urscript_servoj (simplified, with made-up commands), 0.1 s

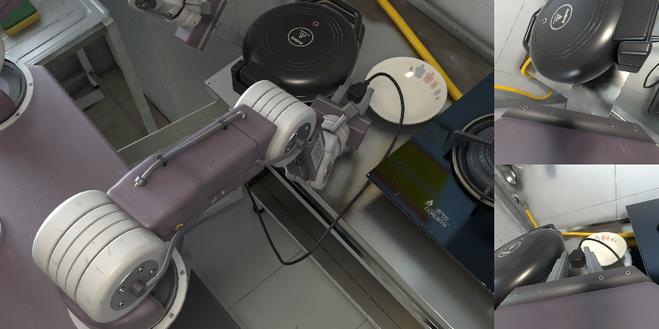R joints -10 100 68 164 58 11, 638 -25 709, 85 39 -37, 37 -92 -13, 34. L joints 19 79 92 125 32 -44, 548 238 703, 55 -27 -79, -83 -22 -51, 0. Torso joints 856. Camera 81 -485 1729, 25 41 -88, 77 -63 -8
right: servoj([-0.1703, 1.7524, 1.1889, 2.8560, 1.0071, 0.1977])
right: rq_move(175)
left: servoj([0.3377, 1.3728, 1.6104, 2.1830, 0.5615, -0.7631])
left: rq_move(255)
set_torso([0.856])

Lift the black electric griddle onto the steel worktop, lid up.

right: servoj([-0.1741, 1.7596, 1.1782, 2.8087, 1.0235, 0.2255])
right: rq_move(197)
left: servoj([0.3325, 1.3830, 1.6026, 2.1653, 0.6000, -0.7632])
